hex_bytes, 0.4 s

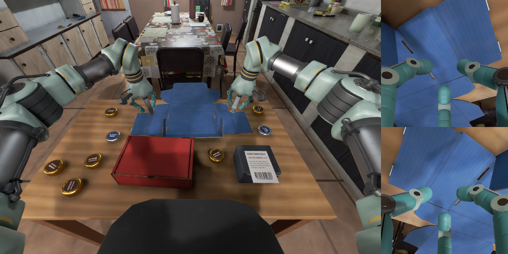R 195 421 541, -10 99 8, -99 -10 -4, 36, tips 0 -26 146, 23 13 146, -22 13 147. L -182 423 529, 10 99 9, -99 10 -3, 36, tips 0 26 147, 22 -13 147, -22 -13 147. Base. Head 0 45. Camera 517, 0 71 70, 100 0 0

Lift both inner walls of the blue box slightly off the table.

86A527A006567327D7B7A80080080080080080080080080086FAD7A0A9A472F811B5A80080D80081B7F27FF7E57F27FF800800800800800
